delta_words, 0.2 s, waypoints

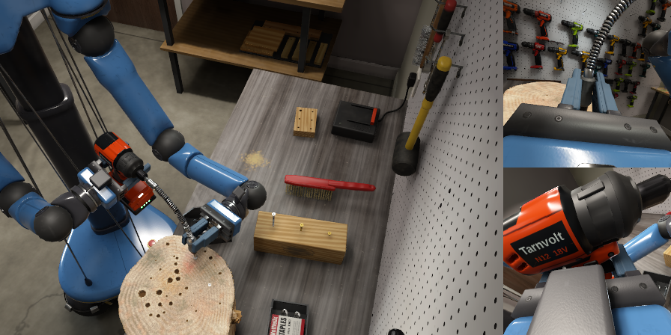R -286 807 627, 65 -1 76, 71 35 -60, 61. L -153 914 467, -62 -27 -74, -77 0 64, 21. Base. Camera 1214, -1 80 60, 100 2 0

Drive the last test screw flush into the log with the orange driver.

R right 1 down 1 near 1 tipleft 1 close 5 L down 9 away 1 tipaway 1 close 21 B500500500
